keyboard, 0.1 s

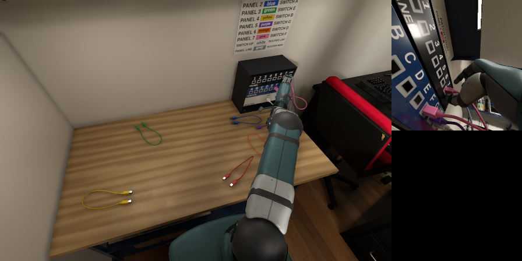R 463 544 822, 42 -3 91, -1 -100 -3, 19, tips 15 23 124, 16 71 126, 6 43 74. Base. Head -15 49. Camera 1562, 0 75 66, 100 0 0

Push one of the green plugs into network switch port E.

> a11 r7 s21 k2 j1
